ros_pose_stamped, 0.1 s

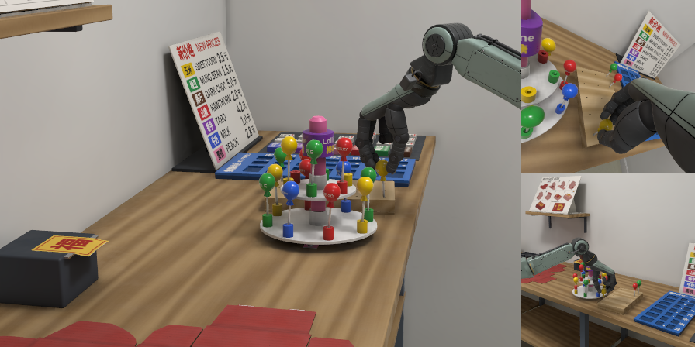R 563 -265 947, 0 0 -100, 87 -50 0, 19, tips 20 38 148, 31 76 149, 8 76 149, -13 48 75. Base. Camera 317 1330 1324, 28 -93 -24, -96 -29 -2
pose: {position: {x: 0.5630, y: -0.2653, z: 0.9466}, orientation: {x: 0.866, y: 0.501, z: 0.000, w: 0.000}}
gripper: {position: 0.0194}
thumb: {thumb_x: 0.0199, thumb_y: 0.0375, thumb_z: 0.1479}
index: {index_x: 0.0306, index_y: 0.0758, index_z: 0.1493}
middle: {middle_x: 0.0082, middle_y: 0.0764, middle_z: 0.1494}
ring: {ring_x: -0.0134, ring_y: 0.0482, ring_z: 0.0750}
base: {forward: 0.0000, left: 0.0000, turn_left: 0.000}

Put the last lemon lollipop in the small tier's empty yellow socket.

pose: {position: {x: 0.5631, y: -0.2654, z: 0.9524}, orientation: {x: 0.866, y: 0.501, z: 0.000, w: 0.000}}
gripper: {position: 0.0044}
thumb: {thumb_x: 0.0199, thumb_y: 0.0485, thumb_z: 0.1449}
index: {index_x: 0.0293, index_y: 0.0701, index_z: 0.1482}
middle: {middle_x: 0.0081, middle_y: 0.0695, middle_z: 0.1475}
ring: {ring_x: -0.0134, ring_y: 0.0482, ring_z: 0.0726}
